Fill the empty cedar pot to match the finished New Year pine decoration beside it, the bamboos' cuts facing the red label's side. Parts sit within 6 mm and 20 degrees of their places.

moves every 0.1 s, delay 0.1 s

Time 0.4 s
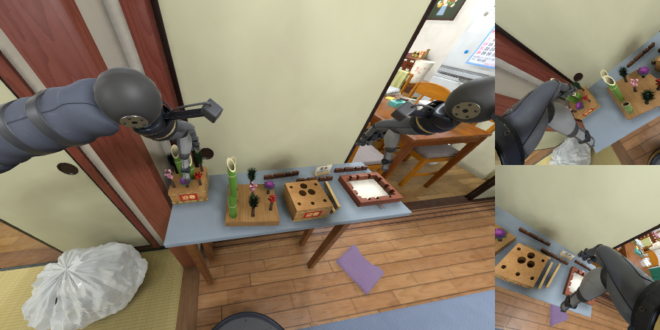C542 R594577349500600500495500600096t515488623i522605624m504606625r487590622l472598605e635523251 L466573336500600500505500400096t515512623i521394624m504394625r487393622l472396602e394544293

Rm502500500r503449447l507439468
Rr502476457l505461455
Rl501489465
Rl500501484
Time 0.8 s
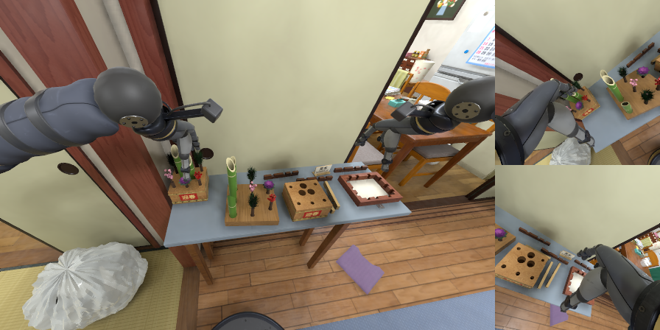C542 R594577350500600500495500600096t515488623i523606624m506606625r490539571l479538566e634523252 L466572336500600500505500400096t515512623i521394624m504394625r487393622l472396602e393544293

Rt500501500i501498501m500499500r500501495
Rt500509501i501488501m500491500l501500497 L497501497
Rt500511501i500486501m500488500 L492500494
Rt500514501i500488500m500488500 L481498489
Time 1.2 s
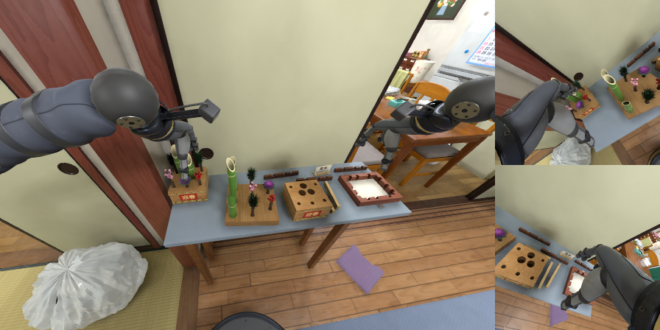C542 R594577350500600500495500600086t515495624i524594626m506599625r490540567l479539560e634523251 L464573335500600500505500400096t515512623i521394624m504394625r487393622l472396602e391545291

Rt500512500i500490499m500488500 L468497484
Rt500513500i500490500m500488500 L460498481
Rt500506500i500495500m500494500 L458497481
Rt500505500i500497500m500495500 L466498484
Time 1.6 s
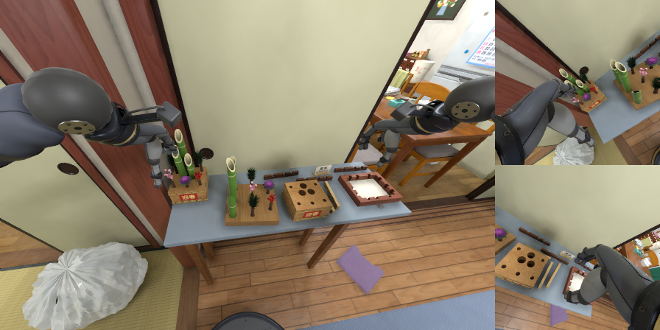C542 R594577350500600500495500600059t515510624i524583625m506585625r490540567l479539560e635523252 L447571328501600500505500400096t515512623i521394624m504394625r487393622l472396602e379548276

Rt500504500i500498500m500498500r500500499l500500499 L479499488
Rt500511499i500494500m500495499r500500497l500500498 L491499494
Rt500503500i500497500m500498500r500500499l500500499
Rt500498500i500501500r500500501 L502500499500500501500
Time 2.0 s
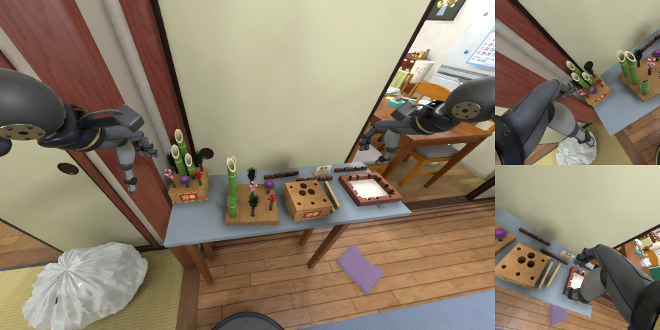C542 R594577350500600500495500600048t515517624i524579625m506581625r490540565l479539559e635523251 L441571325500600500505500400096t515512623i521394624m504394625r487393622l472396602e375549269

Rl500500501
Rm500501500
hold
R503501498t500499500
R504501497 L503501498
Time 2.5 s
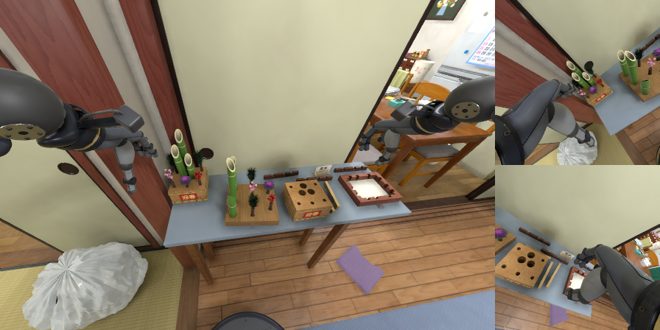C542 R594577350500600500495500600054t515512624i524581625m506582625r490540566l478539560e634523252 L441571325500600501505501400096t515512623i521394624m504394625r487393622l472396602e375549269

R504501496
R504501497
hold
hold
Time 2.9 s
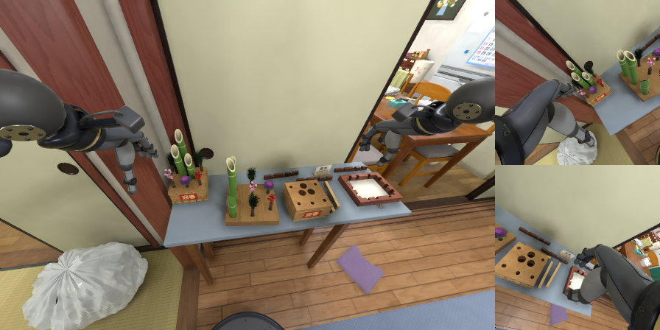C542 R594578349500600500495500600055t515512624i524581625m506582625r490540566l478539560e635524251 L441571325500600500505500400096t515512623i521394624m504394625r487393622l472396602e375549269

hold
R504501498
R507502497500502501500
R513504496500504502500
R520507494500506502500
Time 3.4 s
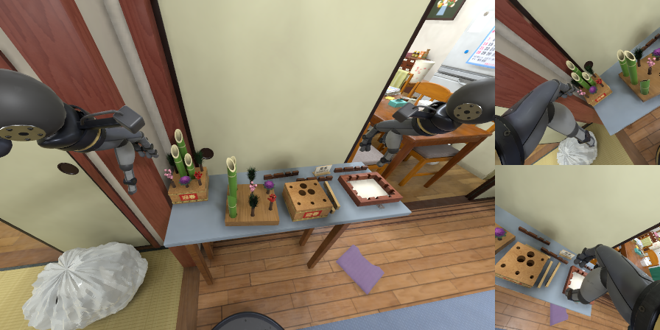C542 R596578349499600499497501600055t515512624i524581625m506582625r490540566l478539560e636525250 L441571325500600500505500400096t515512623i521394624m504394625r487393622l472396602e375549269

R525510493500508503500e503506498
R529514491499510504500e505512497
R531520489498511504500e505514496
R531526488497512505500
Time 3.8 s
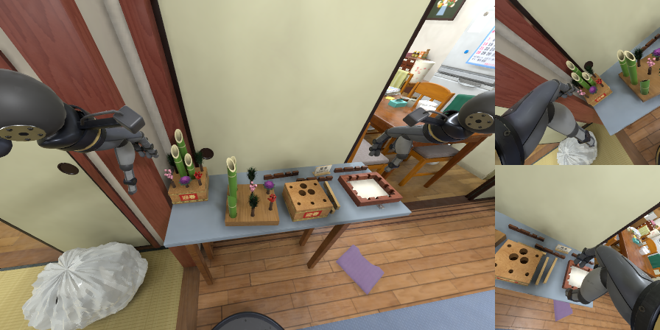C542 R604582347495600499507501600055t515512624i524581625m506582625r490540566l478539560e639533247 L441571325500600500505500400096t515512623i521394624m504394625r487393622l472396602e375549269

R527531489496512506500e504514498
R520537490496512506500e505522501
R511543491495511507500e506537505
R502547494494509507500e506552512
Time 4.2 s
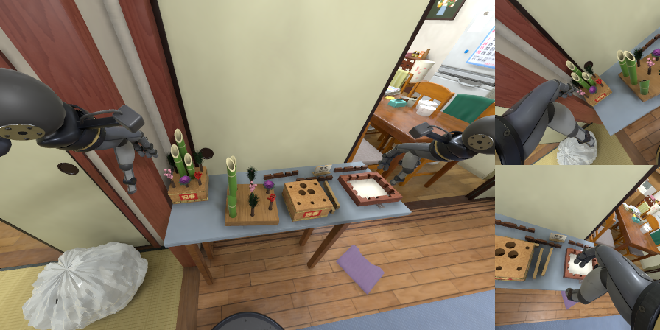C542 R613595345485599496524508597055t515512624i524581625m506582625r490540566l478539560e642544244 L441571325500600500505501400096t515512623i521394624m504394625r487393622l472396602e375549269

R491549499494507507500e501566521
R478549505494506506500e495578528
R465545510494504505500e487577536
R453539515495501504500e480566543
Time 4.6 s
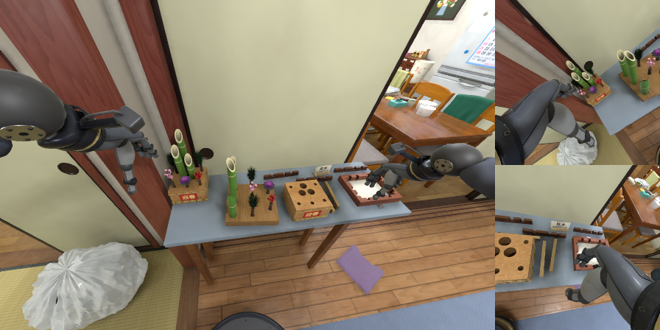C542 R607617346473596489535521591055t515512624i524581625m506582625r490540566l478539560e641571253 L441571325500600500505500400096t515512623i521394624m504394625r487393622l472396602e374549269

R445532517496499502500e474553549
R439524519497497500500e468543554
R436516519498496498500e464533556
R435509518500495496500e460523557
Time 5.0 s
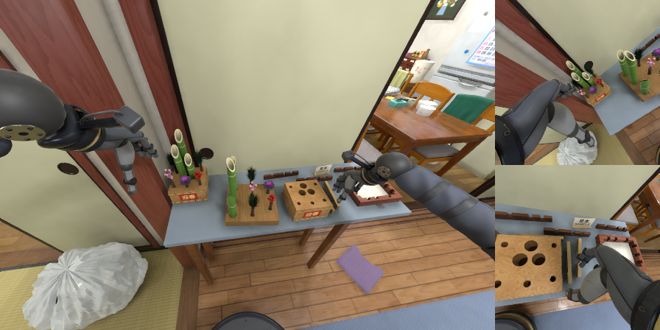C542 R582629354471594482533527591055t515512624i524581625m506582625r490540566l478539560e631589271 L441571325500600500505500400096t515512623i521394624m504394625r487393622l472396602e375549269

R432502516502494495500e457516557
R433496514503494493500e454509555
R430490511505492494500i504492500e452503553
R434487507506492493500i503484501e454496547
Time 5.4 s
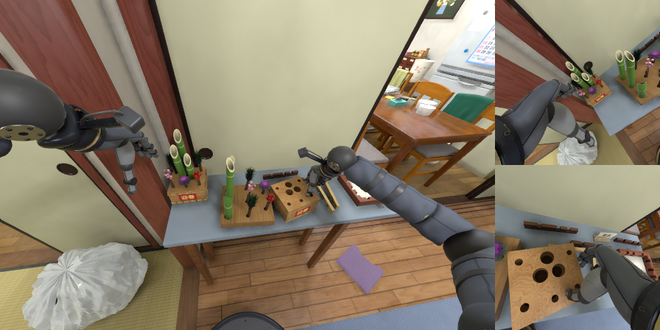C542 R556629362482597484530521593063t515512624i521595624m506584625r490540566l478539560e614593291 L441571325499600500505500400096t515512623i521394624m504394625r487393622l472396602e374549269

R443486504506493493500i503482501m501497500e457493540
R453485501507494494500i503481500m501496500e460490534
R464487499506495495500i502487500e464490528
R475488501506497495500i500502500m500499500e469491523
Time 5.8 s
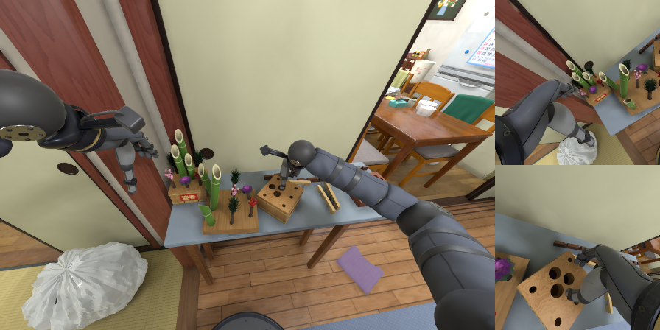C542 R535622365495600493524508597052t515512624i524576625m506582625r490540566l478539560e603589303 L441571325500600500505500400096t515512623i521394624m504394625r487393622l472396602e376549269

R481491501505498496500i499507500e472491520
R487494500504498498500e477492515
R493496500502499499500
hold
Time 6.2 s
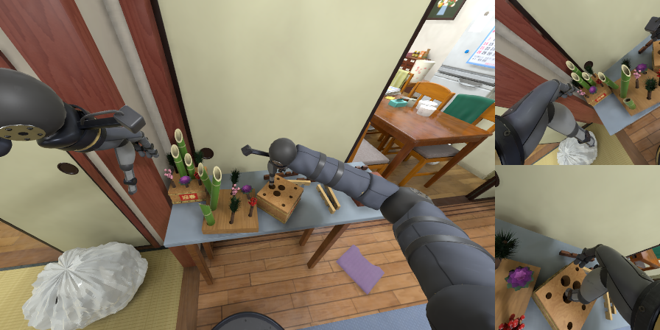C542 R526618366500600500521500598055t515512624i523581625m506581625r490540566l478539560e597587308 L441571325500600501505501400096t515512623i521394624m504394625r487393622l472396602e375549269

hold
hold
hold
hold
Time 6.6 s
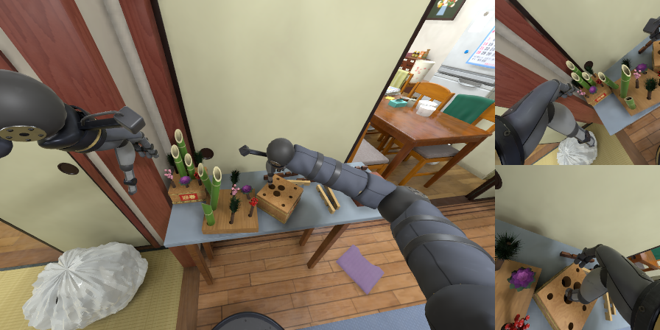C542 R526618367500600500521500598055t515512624i523582625m506581625r490540566l478539560e596587308 L441571325500600500505500400096t515512623i521394624m504394625r487393622l472396602e375549269

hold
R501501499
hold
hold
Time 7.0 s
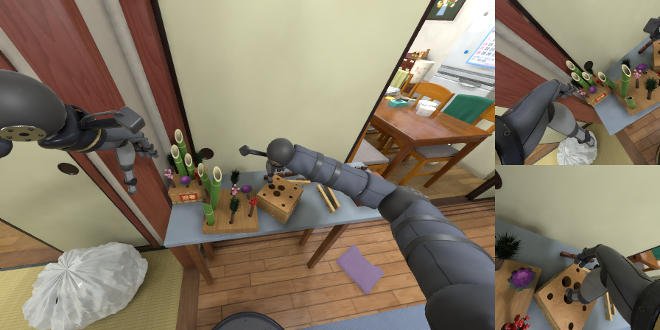C542 R526618367500600500521500598055t515512624i523582625m506581625r490540566l478539560e596587308 L441571325500600500505500400096t515512623i521394624m504394625r487393622l472396602e375549269

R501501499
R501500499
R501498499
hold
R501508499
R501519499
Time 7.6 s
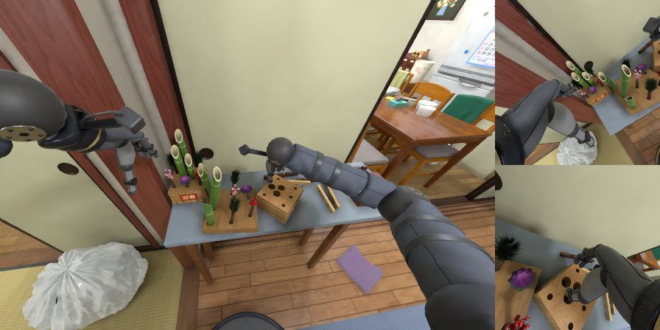C542 R526618367500600500521500598055t515512624i523582625m506581625r490540566l478539560e596587308 L441571325500600500505500400096t515512623i521394624m504394625r487393622l472396602e375549269

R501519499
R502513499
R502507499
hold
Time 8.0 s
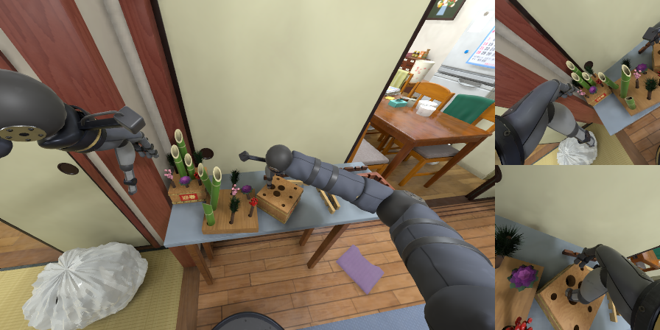C542 R526624367500600500521500598055t515512624i523582625m506581625r490540566l478539560e596589307 L441571325500600500505500400096t515512623i521394624m504394625r487393622l472396602e375549269

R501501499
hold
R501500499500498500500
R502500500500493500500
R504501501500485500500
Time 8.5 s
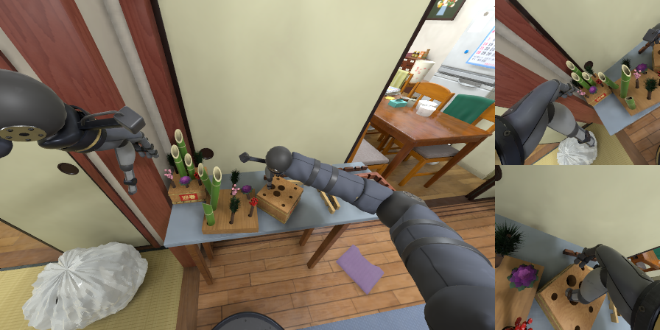C542 R526624367500600500519500598055t515512624i523582625m506581625r490540566l478539560e597589306 L441571325500600500505500400096t515512623i521394624m504394625r487393622l472396602e375549269

R506502501500477500500
R506502502500472501500e514491496
R506501502500470501500
R507501503501469501500
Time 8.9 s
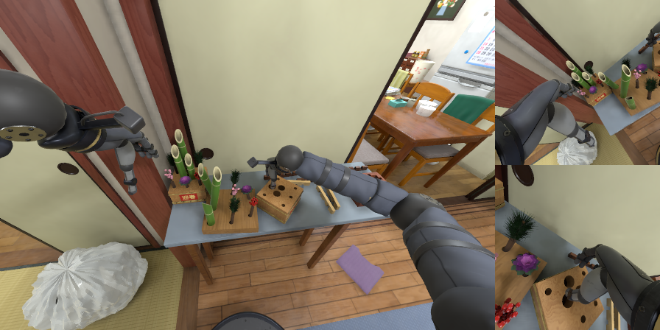C542 R527625368500600499483501599055t515512624i523582625m506581625r490540566l478539560e606586302 L441571325500600500505500400096t515512623i521394624m504394625r487393622l472396602e375549269

R506501503501469501500
R506502502500469501500
R506502503500469500500
R506503503500471500500
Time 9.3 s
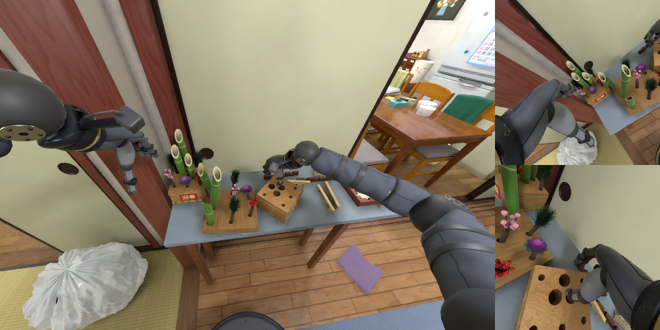C542 R529625369500600500441500581055t515512624i523582625m506581625r490540566l478539560e611584300 L441571325500600500505500400096t515512623i521394624m504394625r487393622l472396602e375549269

R505508501500479501500
R503511500501488501500
R502509499501494500500
hold
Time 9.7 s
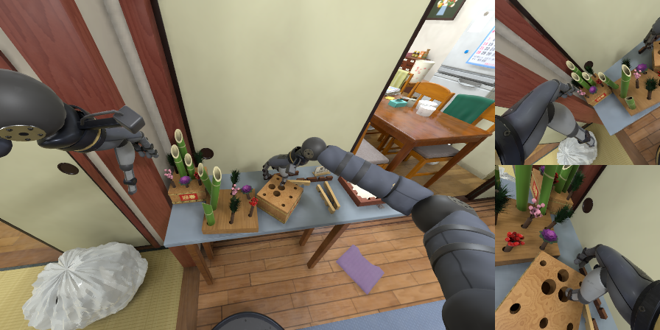C542 R531628370500600500421500562055t515512624i523582625m506581625r490540566l478539560e610585299 L441571325500600500505500400096t515512623i521394624m504394625r487393622l472396602e375549269

hold
hold
R501502499
R501504499
R501506499
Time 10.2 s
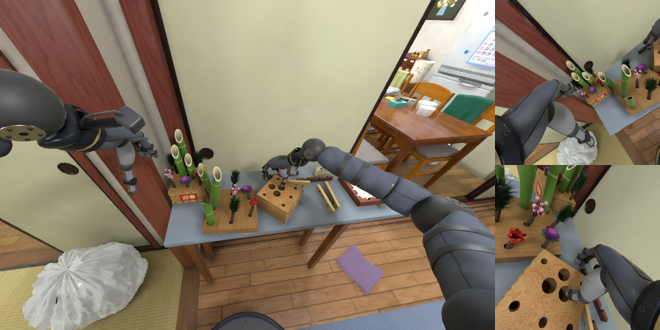C542 R531629370500600500421500561055t515512624i523582625m506581625r490540566l478539560e610585299 L441571325500600500505500400096t515512623i521394624m504394625r487393622l472396602e375549269

R502507499
R501507499
R501507499
R501506499
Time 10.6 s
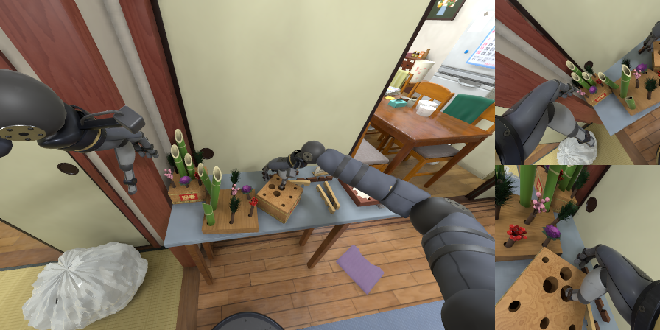C542 R531631370500600500421500561055t515512624i523582625m506581625r490540566l478539560e610586299 L441571325500600500505500400096t515512623i521394624m504394625r487393622l472396602e375549269

R501506499
R501506499
R501506499
R501505499
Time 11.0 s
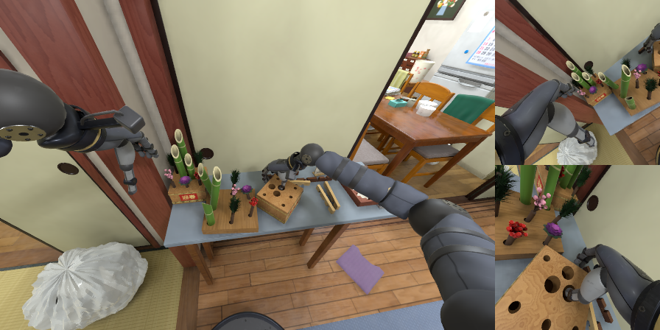C542 R531634370500600500421500561055t515512624i523582625m506581625r490540566l478539560e610588299 L441571325500600500505500400096t515512623i521394624m504394625r487393622l472396602e375549269

hold
hold
Rt500501500i500499500m500499500
Rt500506500i500491500m500495500
Ri500490500
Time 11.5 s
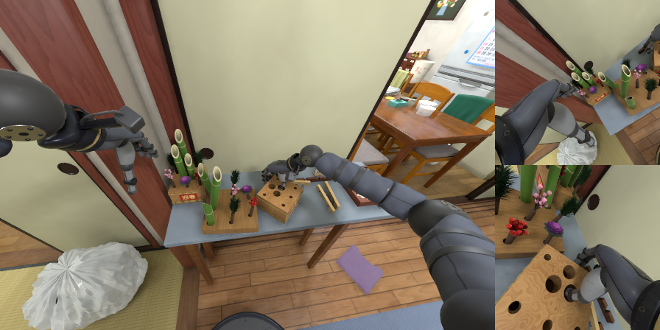C542 R531635370500600500421500561052t515513624i523579625m506580625r490540566l478539560e610588299 L441571325500600500505500400096t515512623i521394624m504394625r487393622l472396602e375549269

Rt500505500i500495500m500495500
Rt500504500i500502500m500495500
Rt500499500i500499500m500498500
Rt501510498i500493499m500495498r500501498l501500499
Rt501521495i499488498m500490496r500500497l501500497
Rt502528492i499486497m499486495r500500497
Rt502527493m499487496r500500497l501500497
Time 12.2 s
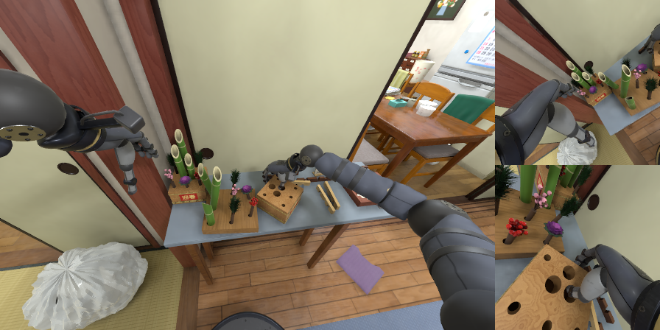C542 R531635370500600500421500561041t515519624i524575625m507575625r490540564l479539558e610588299 L441571325500600500505500400096t515512623i521394624m504394625r487393622l472396602e375549269

Rt502527493i498485497m499486496r500500497l501500497
Rr500500497
Rt502527493r500500497l500500498
Ri499485497m500486496r500501497l500500498
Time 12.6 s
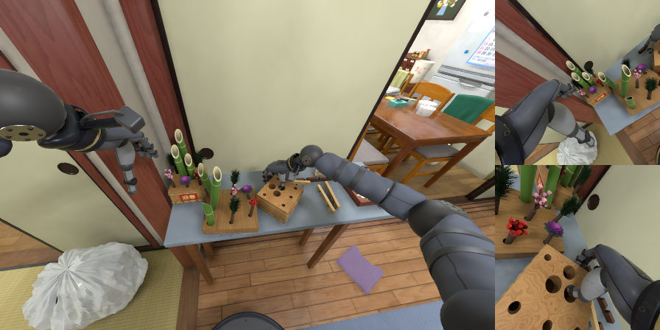C542 R531635370500600500421500561040t515519624i523575625m506575625r490540561l479539555e610588299 L441571325500600500505500400096t515512623i521394624m504394625r487393622l472396602e375549269

hold
hold
R503500498500501500500t502526493i499486497m500487496r500501498l500501499
R504500496500502500500
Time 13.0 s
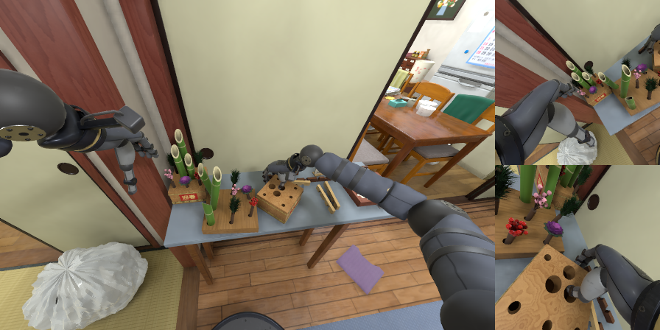C542 R531635370500600500421500561040t515519624i523575625m506575625r490540558l479539553e610588299 L441571325500600500505500400096t515512623i521394624m504394625r487393622l472396602e375549269

R508501495500504500500t502525494l500501499
R511501495500506500500t502524494r499501499l500501499
R516501495499507500500e502495501
R520501495499509500500i498483497m499483496r500501499l500501499
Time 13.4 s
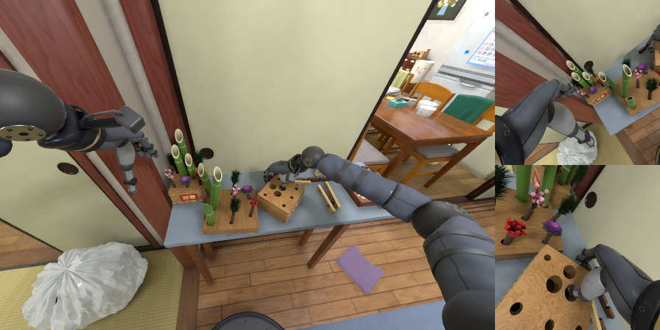C542 R533635369500600500425499566040t514522624i524577625m507577625r490542557l478541551e613587296 L441571325500600500505500400096t515512623i521394624m504394625r487393622l472396602e376549269

R524501495500511499500
R525501495500512499500
R526501496499514499500
R527501496499514500500t503520494i498481496m499482494r499501500
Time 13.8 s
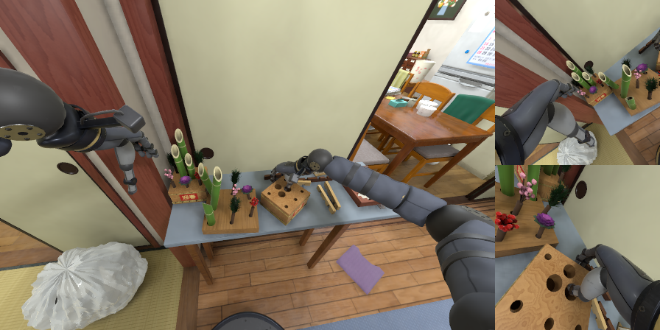C542 R539634368500600501434499575040t515522624i524578626m507578626r490542556l478541551e617586293 L441571325500600500505500400096t515512623i521394624m504394625r487393622l472396602e376549269

R528501497500515499500
R528501498500515499500t502520495m499483495
R528501499499515499500t501522494
R528501499499515499500m499483495
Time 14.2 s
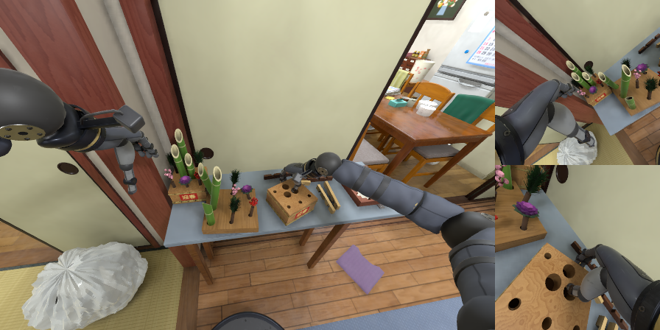C542 R549634368499600500453499589040t517521624i524577625m506577625r490543556l478541551e622585288 L441571325500600500505500400096t515512623i521394624m504394625r487393622l472396602e375549269

R527501499500514499500t499523494
R526501498500513499500
R525501498500512499500
R523501498500511499500t497522494m500485495
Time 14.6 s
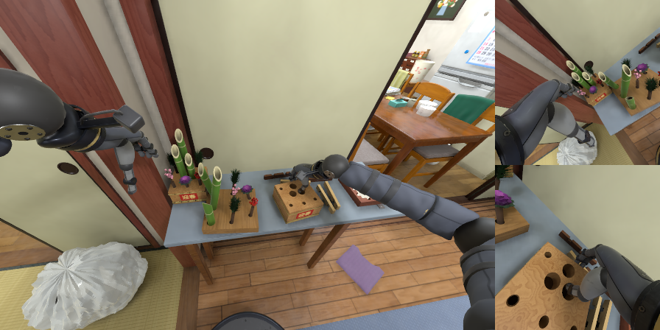C542 R558634368499600500471500596040t518521624i524577625m506576625r490543556l478541551e625585285 L441571325500600500505500400096t515512623i521394624m504394625r487393622l472396602e375549269

R520501498500509500500
R517501498500507500500
R515501498500505499500
R512501498499503499500t495522494i499483497m499486496
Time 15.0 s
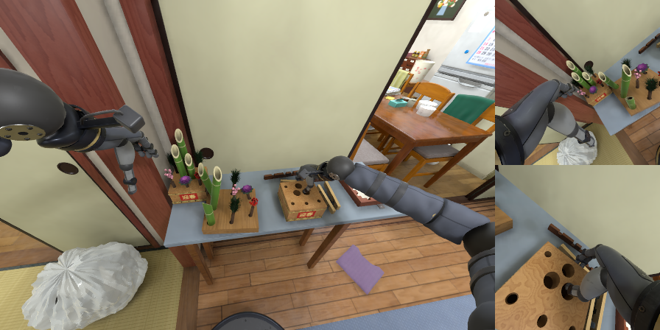C542 R563634368499600500482500598040t519521624i524577625m507575625r490543556l478541551e626585283 L441571325500600500505500400096t515512623i521394624m504394625r487393622l472396602e375549269

hold
R507501499500501499500
Rt493522494
hold
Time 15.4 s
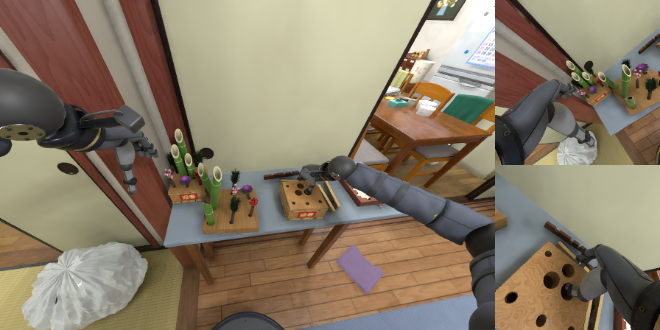C542 R564634368500600500485500599040t519520624i524576625m507575625r490543556l478541551e626585283 L441571325500600500505500400096t515512623i521394624m504394625r487393622l472396602e375549269

R501501499500500500500
hold
Rt493523494i499485497m500488497
hold
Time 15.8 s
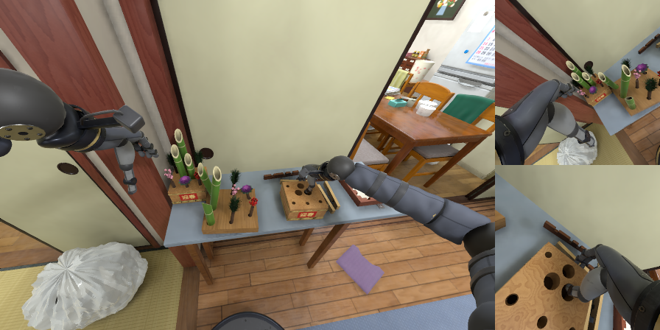C542 R564634368500600500485500599040t518520624i524575625m506574625r490543556l478541551e626585283 L441571325500600500505500400096t515512623i521394624m504394625r487393622l472396602e375549269

R501500499500500500500
hold
hold
hold
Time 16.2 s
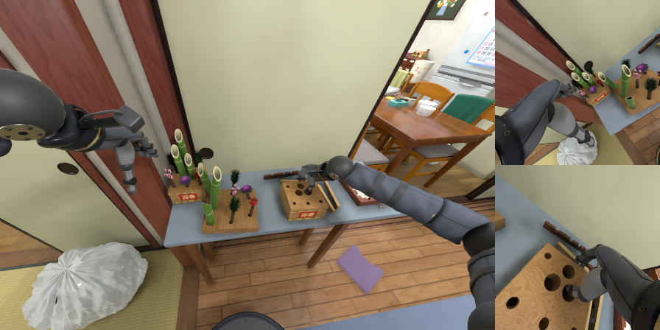C542 R563634368500600500486500599041t516519624i524575625m507574625r490543556l478541551e626585283 L441571325500600500505500400096t515512623i521394624m504394625r487393622l472396602e375549269

Rt497522495i499487498m500489497 L501500498
Rt497511498i499494499m500494498 L495500494
Rt501500500i500501500m499500500 L486500489
Rt500499500i500502500m500502500 L471500481
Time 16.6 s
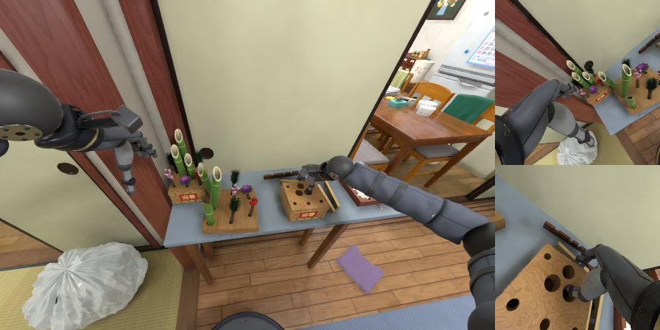C542 R563634368500600500486500599041t516519624i524575626m507575625r490543556l478541551e625585283 L440571324500600500505500400096t515512623i521394624m504394625r487393622l472396602e374550267

Rt500497500i500503500m500503500 L459500474
R501501498 L453500471
R501500498 L454500472
R503493499500499500500i500499500r500499502l500499501 L466500479
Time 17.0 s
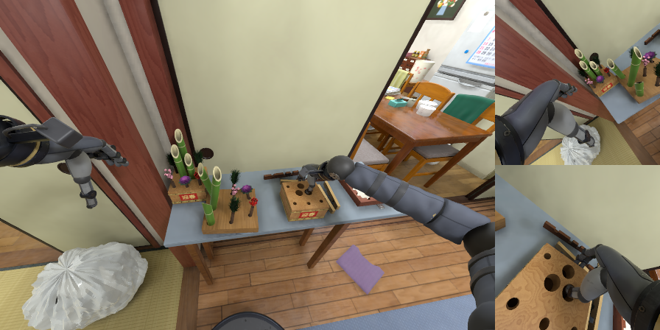C542 R564634368500600500485500599047t516516624i524578626m507578626r490543556l478541551e626585283 L420571314500600501505501400096t515512623i521394624m504394625r487393622l472396602e366555237

R505484499i500499500 L480500486
R502470499l500500501 L492500493499500500500
R495459497500502500500r500500502l501500501
R480456491500508500500t499500500l501498503 L501500500
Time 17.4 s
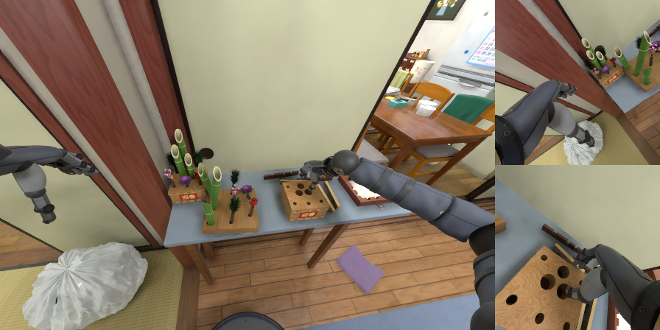C542 R564627368500600500485500599048t516515624i524578626m507578626r490542558l478541552e627582283 L412571308500600500505500400096t515512623i521394624m504394625r487393622l472396602e366557229

R465458486500514500500r501497504l501499505
R456463483500517500500r501497504
R453466482500519500500r500498504l500500502e454493548 L502500499
R452469481500519500500l500500502e447489549
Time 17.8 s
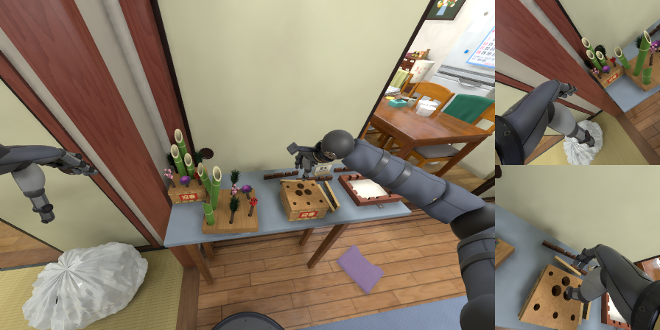C542 R548606362500600500506500600048t515515624i524578626m507578626r491539562l479540557e616579297 L412571309500600500505500400096t515512623i521394624m504394625r487393622l472396602e366557229

R451471480499519500500r500500502e439480549
R450473479499520500500e436464546
R449474479500520500500r500501501l501500502e433451540
R449475479500520500500r500501501e432438531 Le500500497
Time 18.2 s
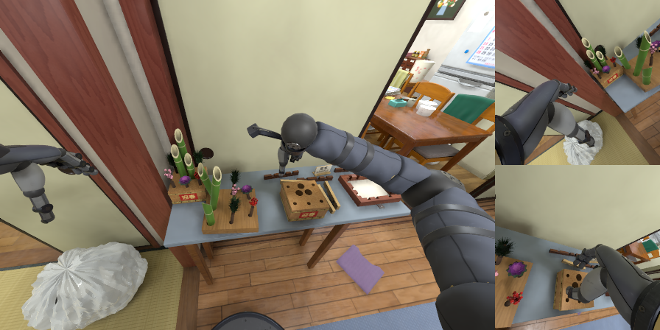C542 R527593354500600500535500594048t515515624i524578626m507578626r490539565l478539558e595565314 L412570308500600500505500400096t515512623i521394624m504394625r487393622l472396602e366557229

R449477479500521500500e429429520
R449479479500522500500e424430509
R448480478500522500500r500500501e420440499
R446483478500521501500e417453491
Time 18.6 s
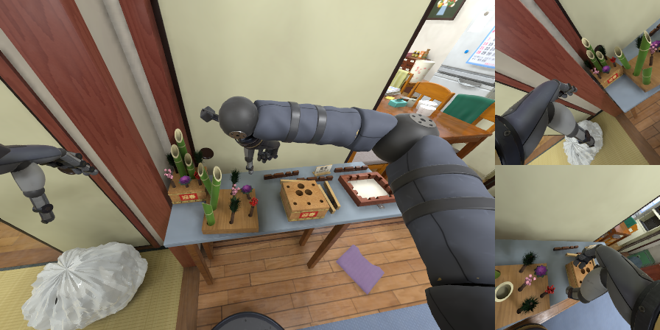C542 R507585346500600500559500581048t515515624i524578626m507578626r490540566l479539560e575544319 L412571308500600500505500400096t515512623i521394624m504394625r487393622l472396602e366557229

R445487478500521501500e416464483
R445495477500522501500e415476477
R448505478500521501500e418490474
R461525483500516501500e435511482
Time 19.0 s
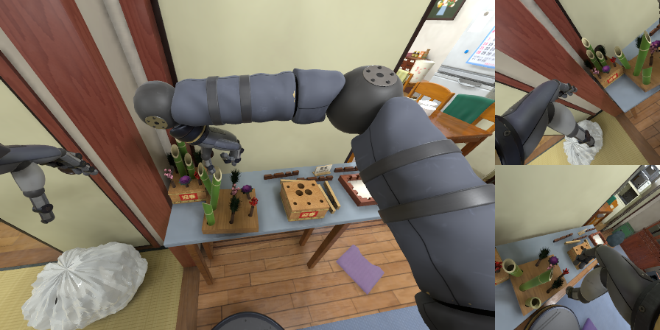C542 R480580336500600500584500554048t515515624i524578626m507578626r490540566l479539560e537526310 L412571308500600500505500400096t515512623i521394624m504394625r487393622l472396602e367557229

R477543488500510501500e455531494
R492550494e473538502
R500548498e484541505
R502537498e485532502
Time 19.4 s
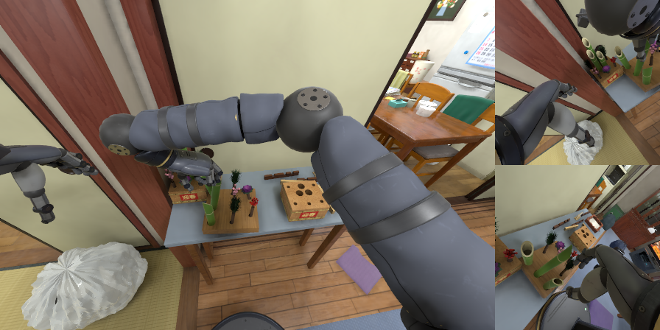C542 R470597333500600500591500542048t515515624i524578626m507578625r490540566l479539560e528539311 L412571308500600500505500400096t515512623i521394624m504394625r487393622l472396602e367557229

R502524498500500500500e487520498
R502511498
hold
R502501499
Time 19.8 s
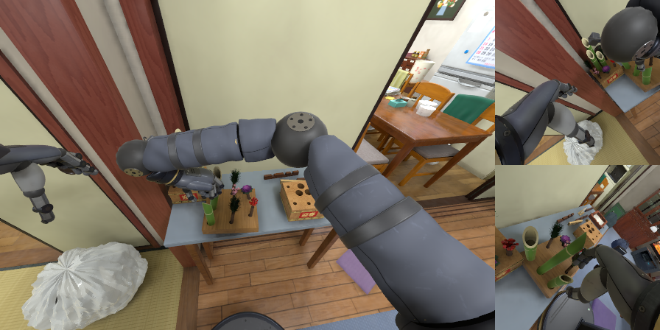C542 R470606333500600500591500542048t515515624i524578626m507578625r490540566l479539560e528544313 L412571308500600500505500400096t515512623i521394624m504394625r487393622l472396602e367557229

hold
R501502499t500504500i500495500m500495500
R501511498t500505500e489514497
R502522498i500495500m500495500e488527499
